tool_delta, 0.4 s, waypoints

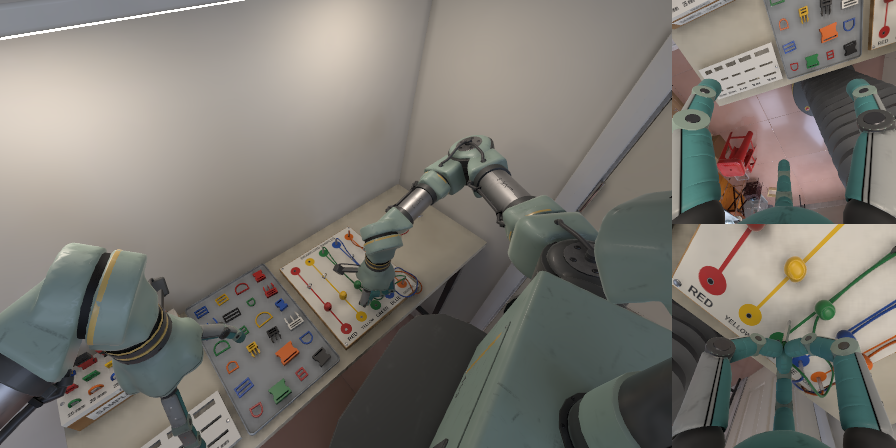R 93 726 421, 0 100 0, 54 0 84, 1, tips 0 -11 132, 9 5 133, -4 2 133. L -206 467 135, 0 100 0, 62 0 78, 142, tips 0 82 147, 71 -41 147, -71 -41 147. Base. Camera 1537, 0 73 69, 100 1 0

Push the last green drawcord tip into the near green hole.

R482505515500500500499t500503498i495498497m504497496 L500500500500500500500 B500500500
